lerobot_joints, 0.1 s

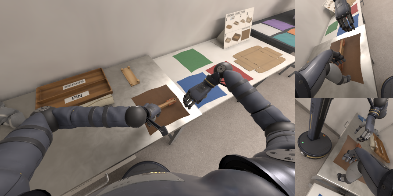R joints 24 53 -22 94 93 -98 -88, 423 -320 925, 0 -1 -100, -33 94 -1, 50, tips 15 14 124, 21 79 126, 4 79 125, -13 80 122, -28 82 110. L joints 58 18 -91 121 27 -77 61, 364 -80 929, 0 0 -100, -74 67 0, 50, tips 15 -14 125, 21 -79 126, 4 -79 126, -12 -80 122, -28 -82 109. Torso joints 768. Base. Head -9 54. Camera 122 -11 1470, 58 -9 -81, -15 -99 0
{"right_j1.pos": 23.8, "right_j2.pos": 52.6, "right_j3.pos": -21.8, "right_j4.pos": 93.9, "right_j5.pos": 93.2, "right_j6.pos": -98.5, "right_j7.pos": -87.6, "right_grip.pos": 52, "right_thumb_x.pos": 15.1, "right_thumb_y.pos": 14.0, "right_thumb_z.pos": 123.8, "right_index_x.pos": 21.1, "right_index_y.pos": 79.4, "right_index_z.pos": 125.8, "right_middle_x.pos": 3.8, "right_middle_y.pos": 79.0, "right_middle_z.pos": 125.1, "right_ring_x.pos": -12.6, "right_ring_y.pos": 80.1, "right_ring_z.pos": 121.9, "right_little_x.pos": -27.8, "right_little_y.pos": 81.7, "right_little_z.pos": 109.6, "left_j1.pos": 58.4, "left_j2.pos": 18.1, "left_j3.pos": -90.8, "left_j4.pos": 121.2, "left_j5.pos": 26.6, "left_j6.pos": -77.3, "left_j7.pos": 61.4, "left_grip.pos": 52, "left_thumb_x.pos": 15.1, "left_thumb_y.pos": -14.4, "left_thumb_z.pos": 124.7, "left_index_x.pos": 21.1, "left_index_y.pos": -79.5, "left_index_z.pos": 125.6, "left_middle_x.pos": 3.5, "left_middle_y.pos": -79.3, "left_middle_z.pos": 125.5, "left_ring_x.pos": -12.2, "left_ring_y.pos": -80.2, "left_ring_z.pos": 121.8, "left_little_x.pos": -27.7, "left_little_y.pos": -82.0, "left_little_z.pos": 109.2, "t1.pos": 768.4, "forward.pos": 0.0, "left.pos": 0.0, "turn_left.pos": 0.0, "pan.pos": -8.7, "tilt.pos": 54.4}

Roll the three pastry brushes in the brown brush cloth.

{"right_j1.pos": 22.7, "right_j2.pos": 52.1, "right_j3.pos": -22.1, "right_j4.pos": 95.8, "right_j5.pos": 92.7, "right_j6.pos": -97.3, "right_j7.pos": -86.2, "right_grip.pos": 53, "right_thumb_x.pos": 15.1, "right_thumb_y.pos": 13.9, "right_thumb_z.pos": 123.8, "right_index_x.pos": 21.1, "right_index_y.pos": 80.1, "right_index_z.pos": 125.7, "right_middle_x.pos": 3.8, "right_middle_y.pos": 79.1, "right_middle_z.pos": 125.1, "right_ring_x.pos": -12.5, "right_ring_y.pos": 80.3, "right_ring_z.pos": 121.9, "right_little_x.pos": -27.6, "right_little_y.pos": 80.9, "right_little_z.pos": 109.4, "left_j1.pos": 59.7, "left_j2.pos": 19.4, "left_j3.pos": -92.4, "left_j4.pos": 121.1, "left_j5.pos": 29.3, "left_j6.pos": -71.5, "left_j7.pos": 55.5, "left_grip.pos": 52, "left_thumb_x.pos": 15.4, "left_thumb_y.pos": -13.7, "left_thumb_z.pos": 124.7, "left_index_x.pos": 21.0, "left_index_y.pos": -79.1, "left_index_z.pos": 125.6, "left_middle_x.pos": 3.6, "left_middle_y.pos": -78.7, "left_middle_z.pos": 125.5, "left_ring_x.pos": -12.1, "left_ring_y.pos": -80.1, "left_ring_z.pos": 121.8, "left_little_x.pos": -27.7, "left_little_y.pos": -82.1, "left_little_z.pos": 109.2, "t1.pos": 769.1, "forward.pos": 0.0, "left.pos": 0.0, "turn_left.pos": 0.0, "pan.pos": -8.6, "tilt.pos": 54.4}
